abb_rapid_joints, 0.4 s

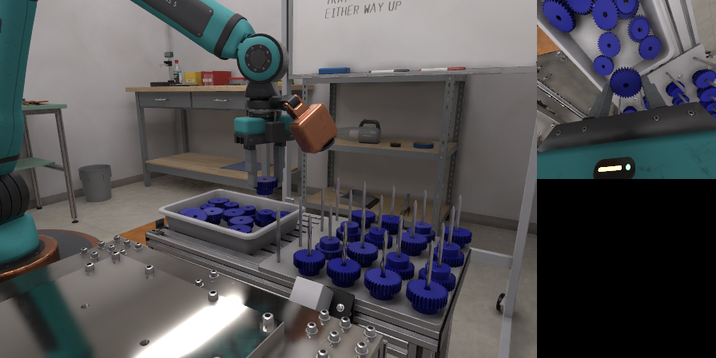R joints -4 16 106 0 57 44, 758 51 123, 0 0 -100, 64 77 0, 50. Camera 960 -615 300, -27 93 -25, 96 28 -1
MoveAbsJ [-4.2,16.1,106.3,-0.1,57.3,44.2], vmax, fine, tool0;
g_MoveTo 50.3;

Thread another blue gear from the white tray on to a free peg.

MoveAbsJ [-8.6,21.9,94.8,-0.3,63.1,36.6], vmax, fine, tool0;
g_MoveTo 42.2;
